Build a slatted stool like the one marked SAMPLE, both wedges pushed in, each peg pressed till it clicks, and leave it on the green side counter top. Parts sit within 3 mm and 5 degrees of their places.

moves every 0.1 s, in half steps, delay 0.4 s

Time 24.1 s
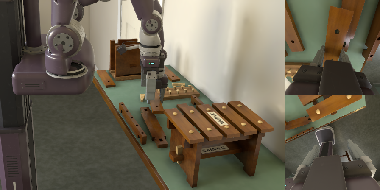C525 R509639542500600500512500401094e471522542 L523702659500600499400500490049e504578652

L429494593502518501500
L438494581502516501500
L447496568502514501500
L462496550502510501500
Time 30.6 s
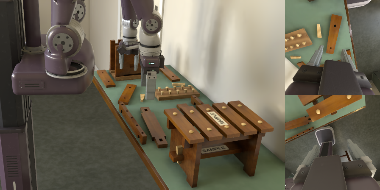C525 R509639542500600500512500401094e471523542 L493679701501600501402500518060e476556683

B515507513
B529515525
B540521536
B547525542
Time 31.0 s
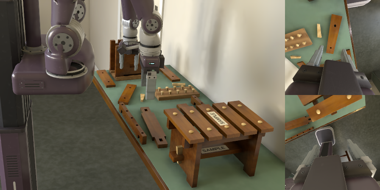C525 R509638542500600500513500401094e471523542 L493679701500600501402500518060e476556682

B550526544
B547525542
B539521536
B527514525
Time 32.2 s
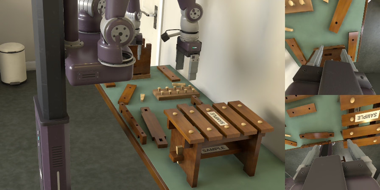C525 R545638585500600500533500406094e508522577 L496678736500600502400500497060e484555716

hold
L509502482500498500506
L525508467
L541512447498496499500
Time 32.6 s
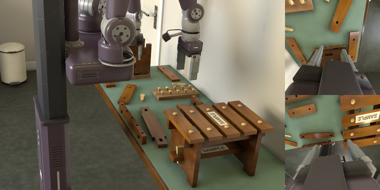C525 R546639586500600500533500406094e509523577 L497679737500600501400500497060e484556716

R501500498 L554516430498492499500
L562520419500492500500
L568522410500492500500
L569522406498490499500
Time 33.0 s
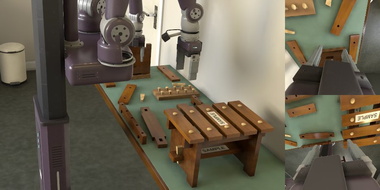C525 R546638586500600500533500406094e509523577 L500680732500600501400500496066e487556714

L569524406498490499500
L570524409501492498500
L571524407501492498500
L571524407499490497500
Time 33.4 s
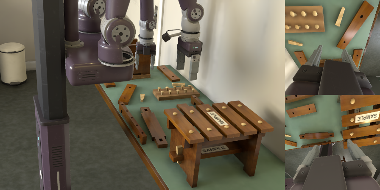C525 R546639586500600500533500406094e509523577 L514685715499600501401499490066e499559705

L571524407498490499500
L572524409498490499500
L573524408499492497500
L573524408499492497500
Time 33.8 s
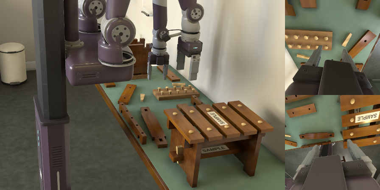C525 R546639585500600500533500406094e509523577 L530690695499600501401500483066e512565689

L570524409499490497500
L570524411499490497500
L568524414499492497500
L560520424498492499500
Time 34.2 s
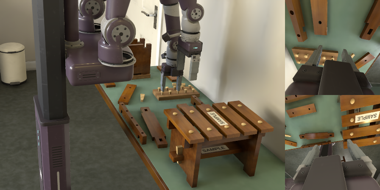C525 R546639585500600500533500406094e509523577 L545696675499600501403500477066e521572673

L548516439498494499500
L534510455499496497500
L521506472
L511502487499498497500
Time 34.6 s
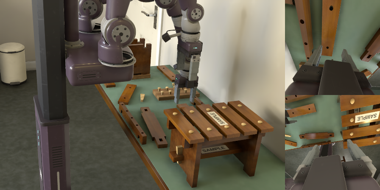C525 R546639585500600500533500406094e509523577 L560701656499600501405500470066e526581658

L503500497
hold
hold
hold
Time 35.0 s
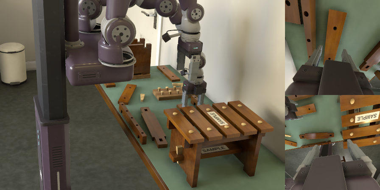C525 R546639585500600500533500406094e509523577 L567703647500600501405500468066e528588652

hold
hold
L499498504
hold
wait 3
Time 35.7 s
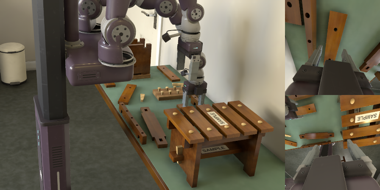C525 R546639585500600500533500406094e509523577 L567704647500600500406500467066e528589651

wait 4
L497514501
L496528500500498500500
L497534501
L497532501
L497528501500500500500
L498520499
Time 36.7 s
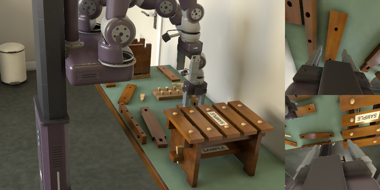C525 R546639585500600500533500406094e509523577 L567705648500600500406500467066e528590652

hold
hold
L499498502
L499500502500500500460
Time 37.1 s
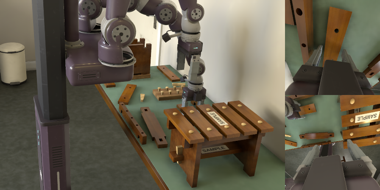C525 R546639585500600500533500406094e509523577 L567712648500600500406500466066e528597652

L497498501500500500460
L497498501500500500460
L498498499500500500490
L498496499500500500490
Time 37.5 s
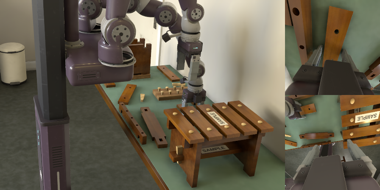C525 R546639585500600500533500406094e509523577 L567713648500600500406500466066e528598652

L497486501500500500490
L497474501
L499464502
L498460499
L498464499
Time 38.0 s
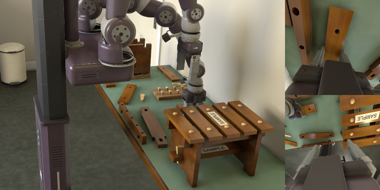C525 R546639585500600500533500406094e509523577 L567713648499600500406499466049e528599652

L497472501500500500500
L497484501
hold
hold
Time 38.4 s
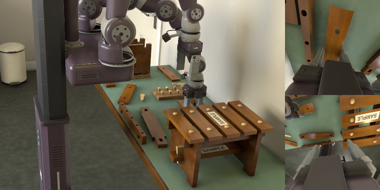C525 R546639585500600500533500406094e509523577 L567707648500600500406500466049e528592652

hold
L483494511498502499500
L466488524498506499500
L443482539500512500500
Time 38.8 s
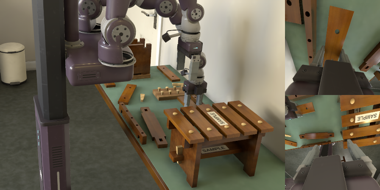C525 R546639585500600500533500406094e509523577 L567703648499600500406500466049e528589652

L424480551500516500500
L409480560500518500500
L401482566499518502500
L398486569501520503500
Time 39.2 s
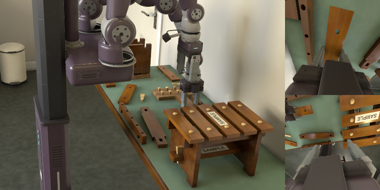C525 R546639585500600500533500406094e509523577 L562702651500600500405500469049e527586653

L398488569501520503500
Re498500499 L398492567499520502500e486480567
L400496567500520500500e483488575
Re502498501 L400498567500520500500e474496582
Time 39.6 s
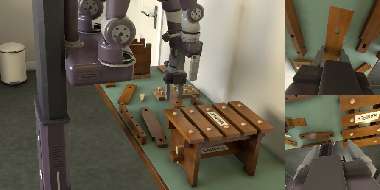C525 R546639585500600500533501406094e509523577 L543699664501600499402501483049e523576662

L402498568500520500500
L401498566499518502500
L406498563501518503500
L418500555502516501500
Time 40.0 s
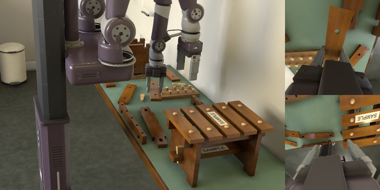C525 R546639585500600500533501406094e509523577 L522698679501600500400501498049e519571677

L432500545502514501500
L450498532504510501500
L466498522504506501500
L483498511
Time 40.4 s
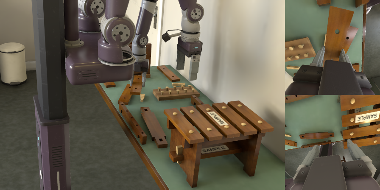C525 R546639586500600500533500406094e509523577 L502698694500600499401500512049e509571696

hold
hold
hold
hold
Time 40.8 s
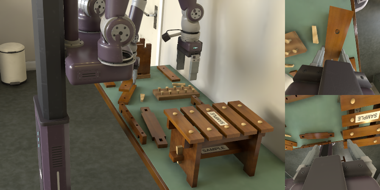C525 R546639586500600500533500406094e509523577 L492698701500600500402500518049e500571707

hold
L499498497
hold
L499498497
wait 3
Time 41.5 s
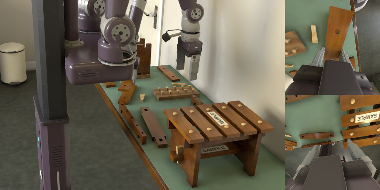C525 R546639586500600500533500406094e509523577 L492698701500600501402500518049e500572708

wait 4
L499518497
L499538497
L498542499
L498532499
L498516499503500499500
L499504497
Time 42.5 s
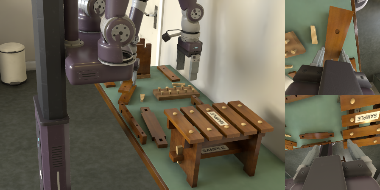C525 R546639585500600500533500406094e509523577 L493701700500600500402500518049e501573708

hold
hold
L498498499
L498502499
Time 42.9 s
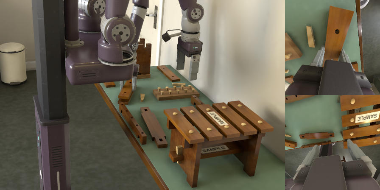C525 R546639586500600500533500406094e509523577 L493707701500600501402500518049e502581709

L498506499
L498506499
L498506499
L498506499
L500508500
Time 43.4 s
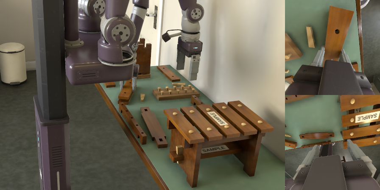C525 R546639586500600500533500406094e509523577 L493707700500600502402500518049e502582709

L498508499
L498508499
L498506499
L499496497
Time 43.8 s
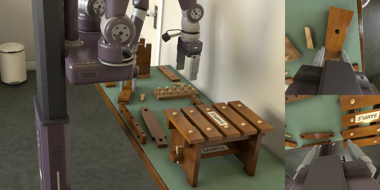C525 R546639586500600500533500406094e509523577 L492709701500600502402500518049e502584709

hold
L500498500
hold
hold
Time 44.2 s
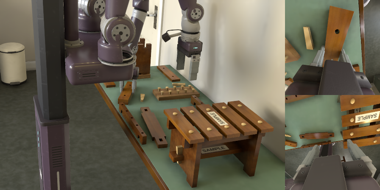C525 R546639585500600500533500406094e509522577 L492711701500600502402500518049e502585709

hold
L498498499498500499511
hold
hold
hold
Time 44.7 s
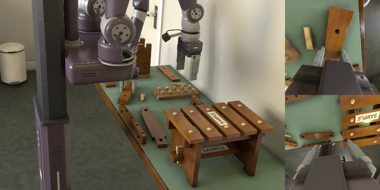C525 R546639586500600500533500406094e509523577 L492711701500600502402500518049e502585709

L498492499
L499476497
L499462497
L498452499
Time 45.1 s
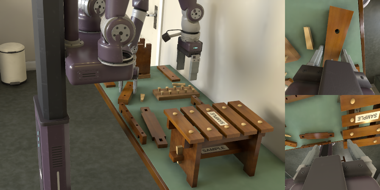C525 R546639586500600500533500406094e509523577 L492710701500600501402500518060e502585709

L511454493500498500500
L540462479498494499500
L571476464497488501500
L593488456497484501500
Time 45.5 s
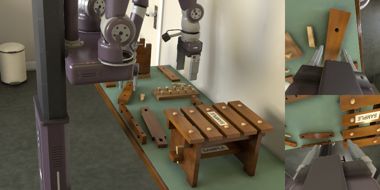C525 R546639586500600500533500406094e509523577 L492705700500600501402500518060e501580709

L586496459498486499500
Re498500499 L547498477e538500473
Re496500499 Le529502502
Re496502499 Le521504512
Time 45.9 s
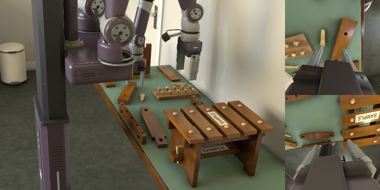C525 R546639586500600500533500406094e509523577 L503698695500600500401500512060e506572701

hold
L498500499500500500500
hold
hold
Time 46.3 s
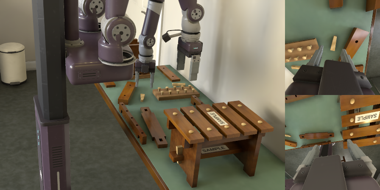C525 R546639585500600500533500406094e509523577 L512698691500600500400500507060e515571693

L521498491500496500476
L562498472500488500500
L582498462500486500500
L563498468500490500500
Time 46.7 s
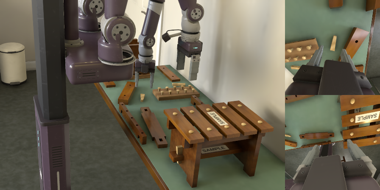C525 R546639585500600500533500406094e508523577 L512698691500600499400500507060e516571694

L539498480500494500500
L529498485501494498500
L528500487501494498500
L526500486500494500500
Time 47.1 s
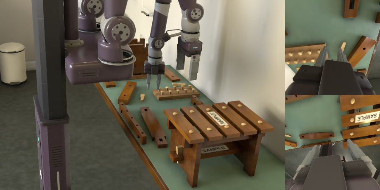C525 R546639585500600500533500406094e508523577 L525698685500600499400500500036e521571685

L530500488500496500500
L547500477500492500500
L579498461498486499500
L604498451498482499500
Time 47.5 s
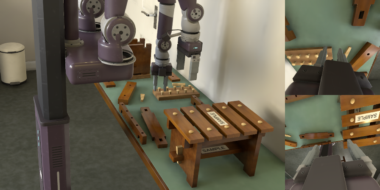C525 R546639585500600500533500406094e508523577 L532698682500600500400500495036e523571680

L611498447501482498500
L611498449501482498500
L608498451501482498500
L600498456501484498500
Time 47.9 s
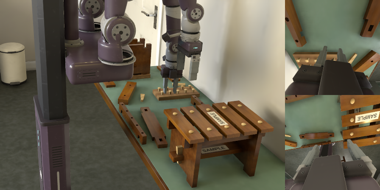C525 R546639585500600500533500406094e508523577 L546698675500600499401500487036e526573674

L584498463499486497500
L566498471499488497500
L546498481499492497500
L526498488
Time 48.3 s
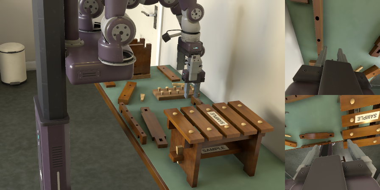C525 R546639585500600500533500406094e508523577 L569697664500600500403500474036e530581664

hold
L500500500
hold
hold
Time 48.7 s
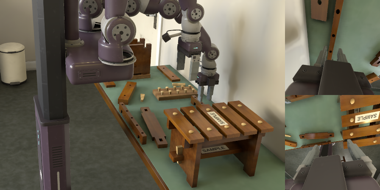C525 R546639585500600500533500406094e508523577 L582697658500600500406500467036e531592659

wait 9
L497514503502498501500
L497530503502496501500
L497538501
L497536501
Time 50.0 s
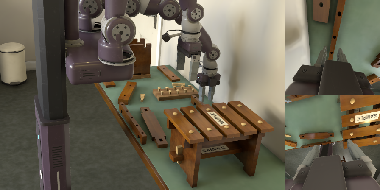C525 R546639585500600500533500406094e508523577 L583697658501600499406500467036e531593659

L497530501
L497522501
L498512499
L498502499
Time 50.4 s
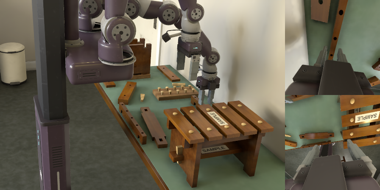C525 R546639585500600500533500406094e508523577 L583703658500600500406500465036e531600659

hold
L497498501500500500464
L497498501
hold
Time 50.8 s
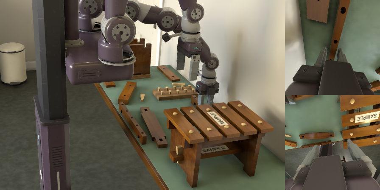C525 R546639585500600500533500406094e508523577 L583708658500600500406500465036e530606659

hold
L497496501
L497486501
L498474499
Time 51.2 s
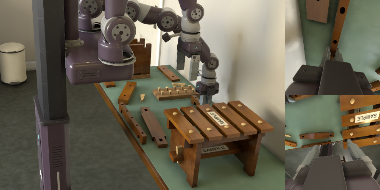C525 R546639585500600500533500406094e508523577 L583708658500600500406500465017e530606659

L498464499
L498458499
L497462501
L497470501
hold
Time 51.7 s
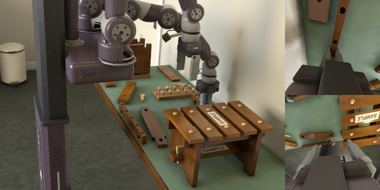C525 R546639585500600500533500406094e508523577 L583705658500600500406500465017e530603659

L498492499
hold
hold
L481492510498502499500
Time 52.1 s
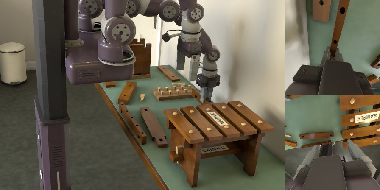C525 R546639585500600500533500406094e508523577 L583698658500600500406500465017e531595659

L463486520498506499500
L441480533498510499500
L425474542500514500500
L408472551500516500500
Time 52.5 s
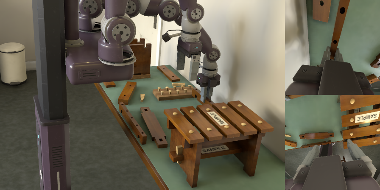C525 R546639585500600500533500406094e508523577 L582698658500600500406500466017e531594659

L398472556499516502500
L395476559499516502500
L395482559499518502500
L395488559499518502500
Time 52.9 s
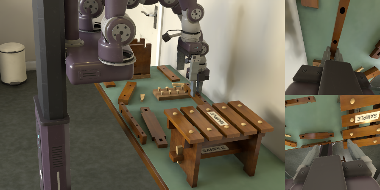C525 R546639585500600500533500406094e508523577 L570694666501600500404501474017e530581663

L393492558501518503500
L393496558501518503500
L396498557499516502500
L395498559499516502500
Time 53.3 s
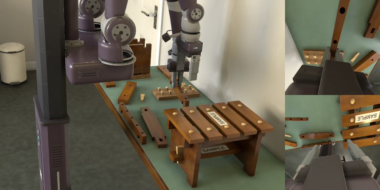C525 R546639585500600500533500406094e508523577 L548690679501600499401501486017e524568673

L395498559498518499500
L398500556498518499500
L403500556500516500500
L414498547501514503500
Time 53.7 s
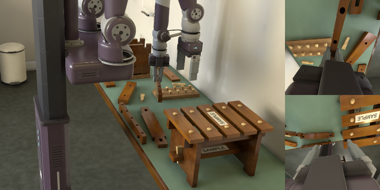C525 R546639585500600500533500406094e508523577 L525689692500600500400500499017e518563687

L430498538501510503500
L449498528504508501500
L467498520
L484498509502502501500
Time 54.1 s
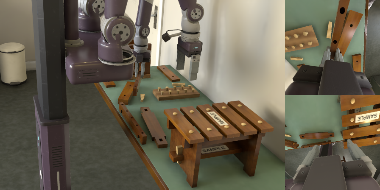C525 R546639586500600500533500406094e508523577 L504690705501600499401501512017e506563704

hold
hold
L498498499
hold
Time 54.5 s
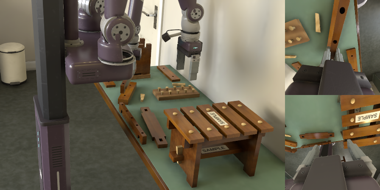C525 R546639586500600500533500406094e508523577 L494690711500600501401500517017e497563712

hold
hold
hold
hold
L499518497
